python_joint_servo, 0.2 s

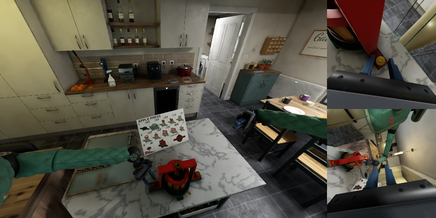R joints 85 78 -107 94 -6 97 -22, 591 -484 379, -40 91 0, 0 0 100, 20. L joints 62 44 -99 119 89 -56 -63, 469 28 87, -38 -43 -82, -75 66 0, 38. Torso joints 906. Base. Camera 151 -14 824, 82 -8 -56, -10 -99 0
right.servo_j([1.477, 1.370, -1.861, 1.643, -0.101, 1.691, -0.392])
right.gripper.move(0.020)
left.servo_j([1.084, 0.766, -1.728, 2.085, 1.561, -0.984, -1.106])
left.gripper.move(0.038)
torso.move(0.906)
base.move(0.000, 0.000, 0.000)

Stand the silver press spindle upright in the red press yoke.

right.servo_j([1.477, 1.370, -1.861, 1.642, -0.101, 1.692, -0.393])
left.servo_j([1.150, 0.789, -1.693, 2.140, 1.610, -1.038, -1.027])
